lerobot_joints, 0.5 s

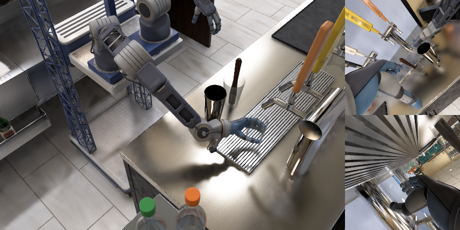R joints 24 66 29 80 -87 -45 -60, 909 -48 102, 96 25 -12, -27 95 -13, 43, tips 13 14 104, 18 72 105, 4 68 105, -11 69 102. L joints 2 -19 9 132 -3 30 10, 532 82 316, 0 0 -100, -100 0 0, 81, tips 13 10 103, 18 -89 104, 3 -89 105, -11 -90 102. Torso joints 655. Camera 1178 -746 1059, -45 45 -77, 72 69 -2
{"right_j1.pos": 23.5, "right_j2.pos": 65.9, "right_j3.pos": 29.0, "right_j4.pos": 80.4, "right_j5.pos": -87.1, "right_j6.pos": -45.2, "right_j7.pos": -60.4, "right_grip.pos": 54, "right_thumb_x.pos": 12.9, "right_thumb_y.pos": 14.2, "right_thumb_z.pos": 103.6, "right_index_x.pos": 17.7, "right_index_y.pos": 72.5, "right_index_z.pos": 104.7, "right_middle_x.pos": 3.6, "right_middle_y.pos": 68.1, "right_middle_z.pos": 105.4, "right_ring_x.pos": -10.7, "right_ring_y.pos": 68.6, "right_ring_z.pos": 102.0, "left_j1.pos": 2.1, "left_j2.pos": -18.9, "left_j3.pos": 9.3, "left_j4.pos": 132.1, "left_j5.pos": -3.2, "left_j6.pos": 29.9, "left_j7.pos": 9.9, "left_grip.pos": 100, "left_thumb_x.pos": 12.6, "left_thumb_y.pos": 10.3, "left_thumb_z.pos": 103.3, "left_index_x.pos": 17.8, "left_index_y.pos": -89.0, "left_index_z.pos": 104.3, "left_middle_x.pos": 3.4, "left_middle_y.pos": -89.5, "left_middle_z.pos": 105.3, "left_ring_x.pos": -10.6, "left_ring_y.pos": -90.1, "left_ring_z.pos": 102.1, "t1.pos": 655.3}

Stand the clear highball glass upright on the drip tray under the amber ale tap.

{"right_j1.pos": 23.4, "right_j2.pos": 67.4, "right_j3.pos": 28.7, "right_j4.pos": 79.8, "right_j5.pos": -86.9, "right_j6.pos": -45.5, "right_j7.pos": -61.3, "right_grip.pos": 35, "right_thumb_x.pos": 16.9, "right_thumb_y.pos": 56.0, "right_thumb_z.pos": 85.9, "right_index_x.pos": 17.0, "right_index_y.pos": 49.0, "right_index_z.pos": 102.5, "right_middle_x.pos": 3.8, "right_middle_y.pos": 52.1, "right_middle_z.pos": 101.3, "right_ring_x.pos": -9.8, "right_ring_y.pos": 61.0, "right_ring_z.pos": 101.1, "left_j1.pos": 2.1, "left_j2.pos": -18.9, "left_j3.pos": 9.3, "left_j4.pos": 132.1, "left_j5.pos": -3.2, "left_j6.pos": 29.9, "left_j7.pos": 9.9, "left_grip.pos": 100, "left_thumb_x.pos": 12.6, "left_thumb_y.pos": 10.3, "left_thumb_z.pos": 103.3, "left_index_x.pos": 17.8, "left_index_y.pos": -89.0, "left_index_z.pos": 104.3, "left_middle_x.pos": 3.4, "left_middle_y.pos": -89.5, "left_middle_z.pos": 105.3, "left_ring_x.pos": -10.6, "left_ring_y.pos": -90.1, "left_ring_z.pos": 102.1, "t1.pos": 655.4}
